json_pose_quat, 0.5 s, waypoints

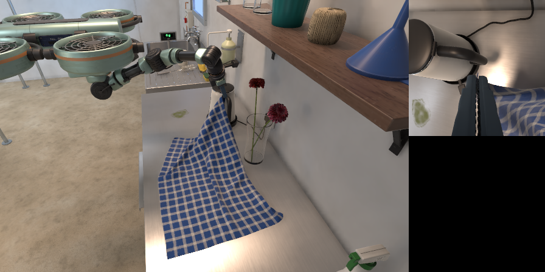R 612 -179 270, 35 35 -87, 7 -93 -35, 2. Camera 310 -1120 784, 17 77 -61, 98 -22 -1
{"arm": {"position": [0.612, -0.179, 0.270], "rotation": [0.182, -0.966, 0.000, -0.183], "gripper": 0.002}}

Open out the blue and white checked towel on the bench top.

{"arm": {"position": [0.603, -0.173, 0.248], "gripper": 0.003}}
